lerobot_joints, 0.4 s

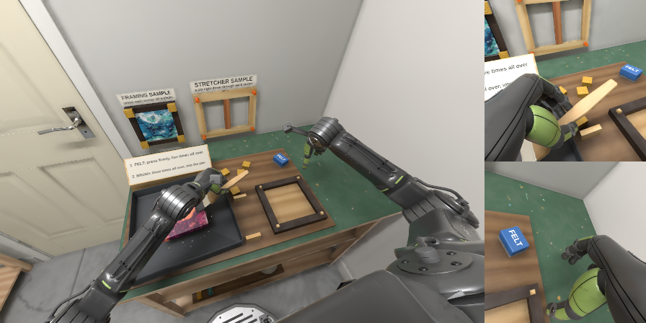R joints 26 59 -21 107 31 -90 65, 483 -441 943, 0 1 -100, 72 -69 0, 72, tips 15 3 124, 24 90 126, 6 90 126, -10 40 66, -22 39 59. L joints 33 10 -51 104 16 -62 65, 478 -110 927, 4 -59 -81, -99 10 -13, 15, tips 17 -31 124, 21 -63 125, 5 -59 125, -12 -56 121, -27 -84 110. Torso joints 456. Base. Camera 99 -32 1428, 66 -25 -71, -35 -94 0
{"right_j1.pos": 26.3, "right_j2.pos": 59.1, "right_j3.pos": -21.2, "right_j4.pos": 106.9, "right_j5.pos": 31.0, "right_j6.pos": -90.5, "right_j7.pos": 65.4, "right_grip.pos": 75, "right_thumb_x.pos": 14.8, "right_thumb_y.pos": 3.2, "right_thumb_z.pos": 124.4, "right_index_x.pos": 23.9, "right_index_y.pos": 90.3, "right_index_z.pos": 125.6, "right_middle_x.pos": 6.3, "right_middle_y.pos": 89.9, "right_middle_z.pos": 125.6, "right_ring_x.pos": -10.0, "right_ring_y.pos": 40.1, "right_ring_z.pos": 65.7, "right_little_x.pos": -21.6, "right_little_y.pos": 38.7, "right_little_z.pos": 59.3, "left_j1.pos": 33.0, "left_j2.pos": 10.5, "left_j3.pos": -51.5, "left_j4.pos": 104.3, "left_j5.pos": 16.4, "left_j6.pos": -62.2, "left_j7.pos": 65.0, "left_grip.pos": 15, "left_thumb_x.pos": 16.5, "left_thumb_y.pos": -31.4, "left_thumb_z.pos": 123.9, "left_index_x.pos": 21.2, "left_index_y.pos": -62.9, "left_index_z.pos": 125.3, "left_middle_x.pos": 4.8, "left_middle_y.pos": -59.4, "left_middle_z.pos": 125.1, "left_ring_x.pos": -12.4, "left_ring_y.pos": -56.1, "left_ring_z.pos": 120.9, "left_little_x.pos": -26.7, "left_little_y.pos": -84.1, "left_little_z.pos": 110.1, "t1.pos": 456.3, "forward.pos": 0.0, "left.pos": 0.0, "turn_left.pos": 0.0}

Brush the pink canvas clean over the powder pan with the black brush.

{"right_j1.pos": 26.3, "right_j2.pos": 58.9, "right_j3.pos": -21.3, "right_j4.pos": 107.0, "right_j5.pos": 30.8, "right_j6.pos": -90.6, "right_j7.pos": 65.5, "right_grip.pos": 75, "right_thumb_x.pos": 14.7, "right_thumb_y.pos": 2.7, "right_thumb_z.pos": 124.0, "right_index_x.pos": 23.9, "right_index_y.pos": 91.0, "right_index_z.pos": 125.4, "right_middle_x.pos": 6.3, "right_middle_y.pos": 90.0, "right_middle_z.pos": 125.6, "right_ring_x.pos": -10.0, "right_ring_y.pos": 40.0, "right_ring_z.pos": 65.6, "right_little_x.pos": -21.3, "right_little_y.pos": 38.8, "right_little_z.pos": 59.4, "left_j1.pos": 39.7, "left_j2.pos": 3.1, "left_j3.pos": -51.8, "left_j4.pos": 94.6, "left_j5.pos": 17.5, "left_j6.pos": -62.2, "left_j7.pos": 65.0, "left_grip.pos": 0, "left_thumb_x.pos": 16.2, "left_thumb_y.pos": -66.5, "left_thumb_z.pos": 107.7, "left_index_x.pos": 20.4, "left_index_y.pos": -46.5, "left_index_z.pos": 119.1, "left_middle_x.pos": 5.1, "left_middle_y.pos": -47.5, "left_middle_z.pos": 119.5, "left_ring_x.pos": -11.5, "left_ring_y.pos": -51.2, "left_ring_z.pos": 119.1, "left_little_x.pos": -26.2, "left_little_y.pos": -84.2, "left_little_z.pos": 110.0, "t1.pos": 457.2, "forward.pos": -0.1, "left.pos": 0.1, "turn_left.pos": 0.0}
